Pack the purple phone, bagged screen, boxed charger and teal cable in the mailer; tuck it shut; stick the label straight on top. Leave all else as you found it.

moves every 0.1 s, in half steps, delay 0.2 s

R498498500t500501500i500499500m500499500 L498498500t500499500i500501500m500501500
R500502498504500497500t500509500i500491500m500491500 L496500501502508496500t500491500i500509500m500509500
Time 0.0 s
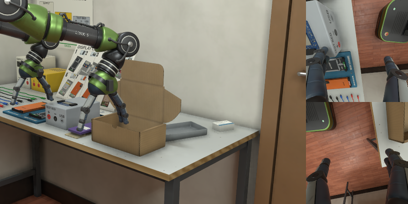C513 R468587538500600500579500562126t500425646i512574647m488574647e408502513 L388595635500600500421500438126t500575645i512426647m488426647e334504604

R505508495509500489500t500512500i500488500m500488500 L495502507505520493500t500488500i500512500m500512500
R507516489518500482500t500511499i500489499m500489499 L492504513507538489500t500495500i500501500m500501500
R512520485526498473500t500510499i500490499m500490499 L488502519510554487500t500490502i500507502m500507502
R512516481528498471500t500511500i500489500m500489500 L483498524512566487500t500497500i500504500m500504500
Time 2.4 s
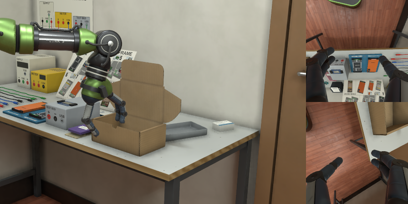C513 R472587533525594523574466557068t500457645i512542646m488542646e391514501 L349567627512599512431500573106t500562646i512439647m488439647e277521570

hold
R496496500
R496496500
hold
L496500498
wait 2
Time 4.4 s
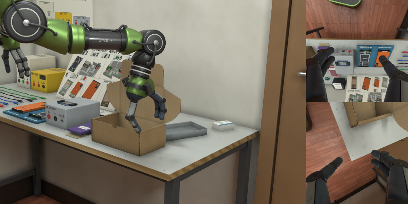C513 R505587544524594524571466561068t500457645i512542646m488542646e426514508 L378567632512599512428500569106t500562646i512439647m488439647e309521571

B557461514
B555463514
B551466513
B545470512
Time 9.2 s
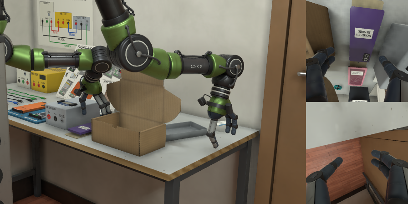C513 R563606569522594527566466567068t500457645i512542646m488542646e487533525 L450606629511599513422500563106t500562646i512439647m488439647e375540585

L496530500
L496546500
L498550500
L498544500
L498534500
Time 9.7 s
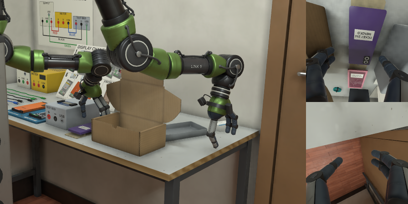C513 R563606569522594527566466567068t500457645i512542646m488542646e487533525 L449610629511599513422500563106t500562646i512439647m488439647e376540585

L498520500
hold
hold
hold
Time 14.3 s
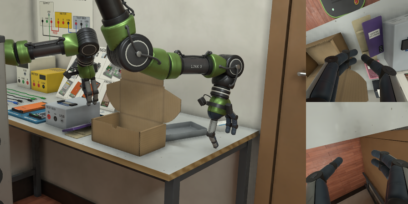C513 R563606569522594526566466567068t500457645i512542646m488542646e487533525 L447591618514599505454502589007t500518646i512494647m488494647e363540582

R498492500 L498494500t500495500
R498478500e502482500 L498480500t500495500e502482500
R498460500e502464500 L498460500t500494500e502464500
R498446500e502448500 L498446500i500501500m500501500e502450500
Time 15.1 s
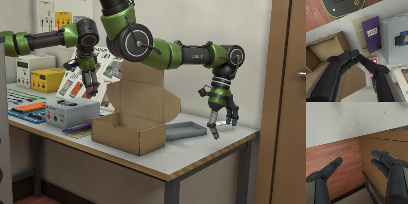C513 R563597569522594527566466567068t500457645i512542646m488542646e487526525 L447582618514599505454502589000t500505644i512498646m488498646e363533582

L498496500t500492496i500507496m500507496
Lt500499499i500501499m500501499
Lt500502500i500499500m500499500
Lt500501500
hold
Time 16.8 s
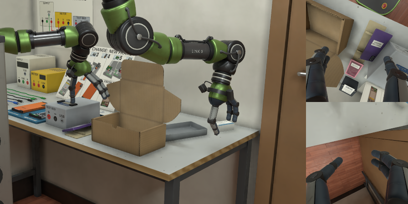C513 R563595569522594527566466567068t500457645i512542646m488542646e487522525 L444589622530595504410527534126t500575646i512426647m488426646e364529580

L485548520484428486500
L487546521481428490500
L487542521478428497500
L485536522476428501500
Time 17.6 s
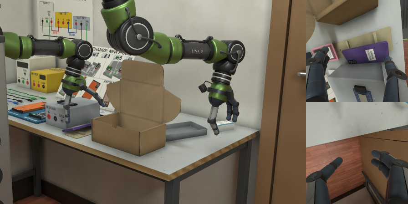C513 R563595569522594527566466567068t500457645i512542646m488542646e487522525 L440604629532594512420533451126t500575646i512426647m488426647e367529579

L490510513481464510500
hold
hold
hold
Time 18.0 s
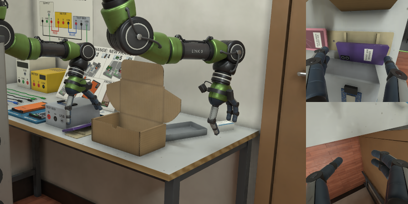C513 R563595569522594526566466567068t500457645i512542646m488542646e487522525 L438607632523597506436520426126t500575646i512426647m488426647e374529584

hold
L500498500500500500500
hold
Lt500504498i500496498m500496498
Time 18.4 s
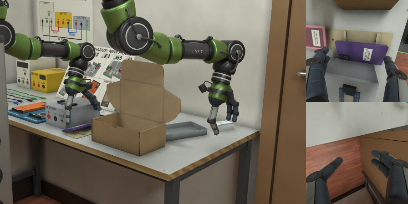C513 R563595569522594527566466567068t500457645i512542646m488542646e487522525 L438607631522597505437519425126t500575646i512426647m488426647e375529584

Lt500513493i500486493m500487493
Lt500522486i500478487m500478487
Lt500523484i500477484m500477485
Lt500516488i500484488m500484488
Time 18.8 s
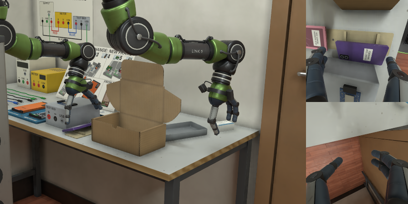C513 R563595569522594526566466567068t500457645i512542646m488542646e487522525 L438607632522597505437518425126t500583641i512418643m488418643e375529585

hold
hold
Lt500501499
L498500500t500497502i500503502m500504502
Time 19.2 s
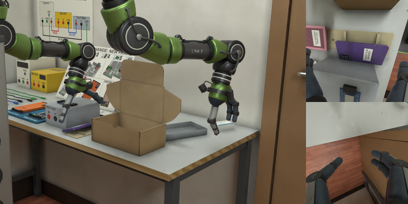C513 R563595569522594526566466567068t500457645i512542646m488542646e487522525 L438607632522597505437518425126t500603627i512398629m488399630e375529584

L498508500496500501500t500495503i500505503m500506503
L498520500491500505500t500495503i500505503m500506503
L498530502487500506500t500495503i500505503
L496536501485498508500t500498502i500502501m500502502
L498536502485498508500t500492505i500507504m500506504
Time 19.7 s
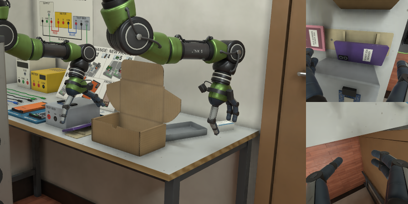C513 R563595569522594527566466567068t500457645i512542646m488542646e487522525 L438609632521598503437515424126t500597631i512404632m488407634e376529586

L498534502487498510500t500498501i500501500m500501501
L498528500489500509500t500493504i500505503m500505502
L498524500491500507500t500502498i500499499m500497497
L498520500493500505500
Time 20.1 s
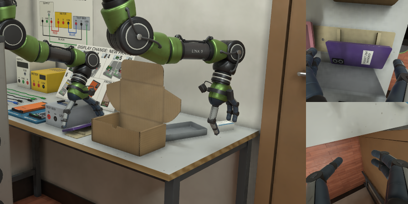C513 R563595569522594526566466567068t500457645i512542646m488542646e487522525 L438615632515599494437505423126t500591634i512408635m488411636e383529592

L500516500496500503500m500496498
L500510500
hold
L498502500
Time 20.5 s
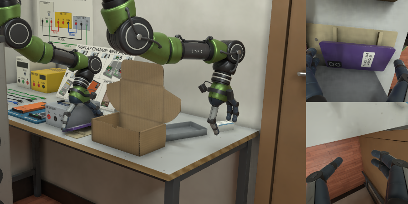C513 R563595569522594526566466567068t500457645i512542646m488542646e487522525 L437618632513599491437501423126t500593633i512408634m488408634e385528595

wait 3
L498500498t500495504i500506504m500505503
L498502498
Lm500505504
Lt500497503i500504503m500504503
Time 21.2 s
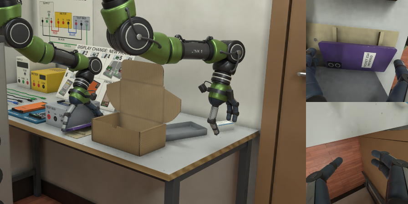C513 R563595569522594526566466567068t500457645i512542646m488542646e487522525 L437619632513599490437501423126t500592634i512408635m488408635e386528595

Lt500497503i500503503m500504503
Lt500496503i500503503m500505504
Lt500494504i500504503m500504503
Lt500499500i500501500m500505503
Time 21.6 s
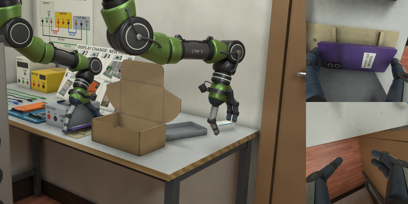C513 R563595569522594526566466567068t500457645i512542646m488542646e487522525 L437619632513599490437500423126t500587639i512414640m488415639e386528595

Lt500493503i500506502m500505502
Lt500480508i500515507m500514506
Lt500467511i500524509m500524508
Lt500464511i500527510m500527509
L502492498502500498500i500527509
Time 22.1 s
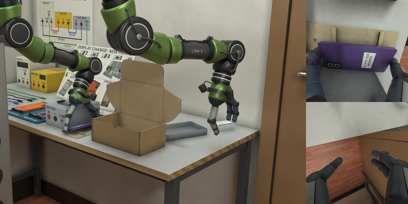C513 R563595569522594526566466567068t500457645i512542646m488542646e487522525 L437619632512599490436500423126t500584640i512417641m488417641e386528595

L503482494507500495500
L501464490511500491500
L498452486518500486500
L494448483520500484500
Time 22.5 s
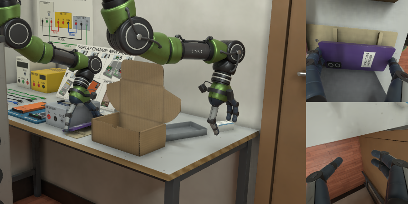C513 R563595569522594526566466567068t500457645i512542646m488542646e487522525 L438616631514599493436503423126t500581641i512419642m488419642e384529593

L492456483518500484500t500466501i500528504m500528504
L493468489514500488500t500475498i500522501m500523501
L497484496t500481496i500518499m500518499
Lt500511497i500496496m500496496
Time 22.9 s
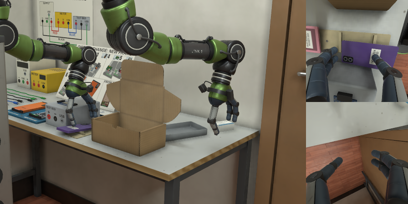C513 R563595569522594527566466567068t500457645i512542646m488542646e487522525 L437609629521598501437515424072t500540650i512451651m488451651e377529586

Lt500487497i500488496m500487496
Lt500490498i500497497m500496497
Lt500492498i500503499m500502499
Lt500493499
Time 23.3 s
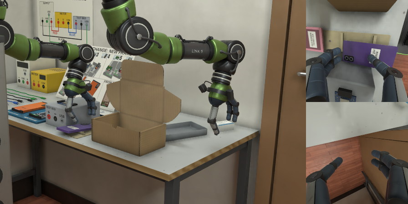C513 R563595569522594526566466567068t500457645i512542646m488542646e487522525 L437608629523597504437518424060t500529647i512453647m488452647e374529584

Lt500495500i500505500m500505500
Li500505500m500505500
Lt500495500i500505500m500505500
Lt500495500i500505500m500505500
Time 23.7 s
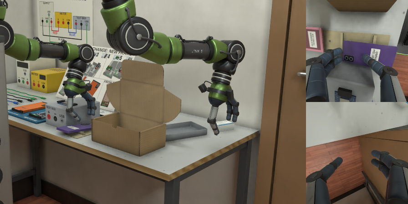C513 R563595569522594527566466567068t500457645i512542646m488542646e487522525 L437608629523597504437518424045t500520645i512458646m488458647e374529584

Lt500495500i500505500m500505500
Lt500495500i500505500m500505500
Lt500495500i500505500m500505500
Lt500495500i500505500m500505500
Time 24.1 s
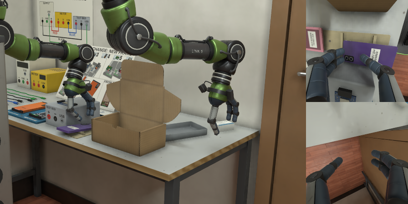C513 R563595569522594526566466567068t500457645i512542646m488542646e487522525 L437608629523597504437518424034t500514645i512464646m488463647e374529584

Lt500495500i500505500m500505500
Lt500495500i500505500m500505500
Lt500496500i500505500m500505500
Li500505500m500505500
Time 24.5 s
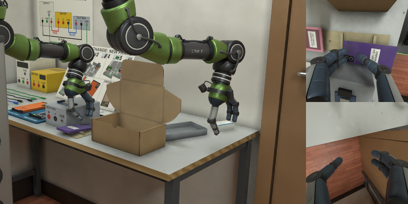C513 R563595569522594526566466567068t500457645i512542646m488542646e487522525 L437608629523597504437518424022t500508645i512470647m488469647e374529584

Li500505500m500505500
Li500505500m500505500
Li500505500m500505500
Li500505500m500505500
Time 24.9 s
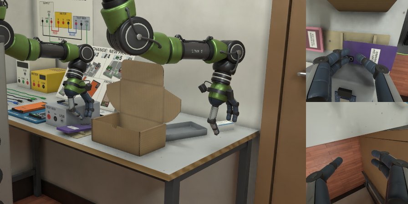C513 R563595569522594526566466567068t500457645i512542646m488542646e487522525 L437608629523597504437518424012t500505645i512476647m488476647e374529584

Li500505500m500505500
Li500505500m500505500
Li500505500m500505500
Li500505500m500505500
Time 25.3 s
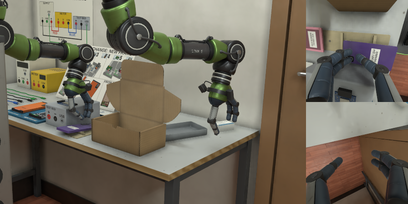C513 R563595569522594526566466567068t500457645i512542646m488542646e487522525 L437608629523597504437518424007t500505645i512482647m488481647e374529584

Li500505500m500505500
Lt500504502i500499502m500500502
Lt500522506i500483504m500483504
Lt500538507i500468505m500469505
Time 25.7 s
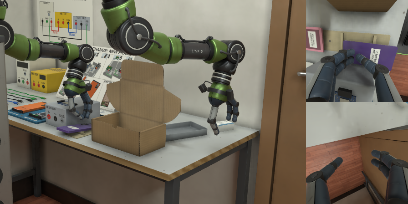C513 R563595569522594526566466567068t500457645i512542646m488542646e487522525 L437608629523597504437518424001t500505646i512487647m488486647e374529584

Lt500555500i500451500m500451500
Li500455496m500456496
Lt500528494
Lt500516495m500487496
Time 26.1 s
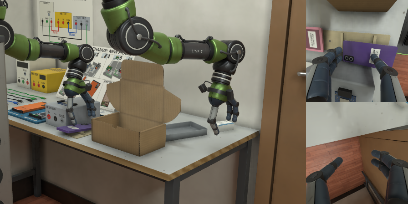C513 R563595569522594526566466567068t500457645i512542646m488542646e487522525 L437608629523597504437518424102t500559651i512439651m488439651e374529584

Lm500495498
Li500499499m500499499
L497496496504508497500t500492499i500508499m500508499
L493490491509522491500t500489500i500511500m500511500
